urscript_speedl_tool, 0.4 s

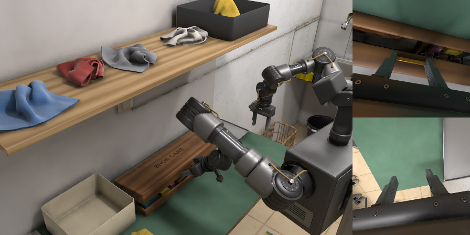R 427 899 1414, 0 100 0, -75 0 66, 60. L 58 966 1146, -56 66 49, -66 0 -75, 60. Base. Camera 1060, 0 52 86, 100 0 0

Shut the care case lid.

speedl(in_tool([0.000, 0.000, 0.000, 0.00, 0.00, 0.00]), a=5) # right
rq_move(116) # right
speedl(in_tool([0.037, 0.001, 0.022, 0.00, -0.03, 0.00]), a=5) # left
rq_move(130) # left
set_base([0.000, 0.000, 0.000])
